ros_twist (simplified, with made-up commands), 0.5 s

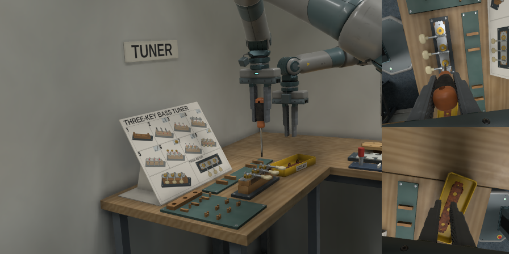R 475 -414 127, 0 0 -100, -99 14 0, 18. L 509 -165 230, 0 0 -100, 99 -15 0, 33. Base. Camera 67 1153 475, 47 -86 -19, -88 -46 -6

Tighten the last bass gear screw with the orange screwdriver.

right_twist: {linear: {x: 0.000, y: 0.000, z: 0.000}, angular: {x: 0.00, y: 0.00, z: 0.00}}
right_gripper: {position: 0.018}
left_twist: {linear: {x: -0.001, y: -0.006, z: -0.038}, angular: {x: -0.01, y: 0.00, z: 0.16}}
left_gripper: {position: 0.023}
cmd_vel: {linear: {x: 0.000, y: 0.000}, angular: {z: 0.000}}
